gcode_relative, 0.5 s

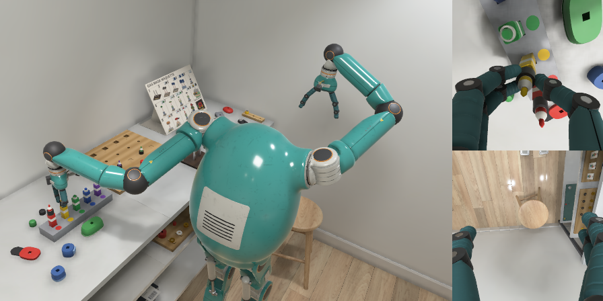R 361 -90 1233, 0 0 -100, 0 100 0, 126, tips 0 -75 146, 12 74 147, -12 74 147. L -393 588 897, 2 6 -100, -41 -91 -6, 14, tips 0 16 145, 12 -16 146, -12 -15 146. Base. Camera -1047 -434 1896, 74 39 -55, 52 -85 9

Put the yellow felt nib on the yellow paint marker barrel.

T2 G91 G1 X-2.1 Y2.4 Z-1.0 A0.8 B0.3 C-61.2 S0.3
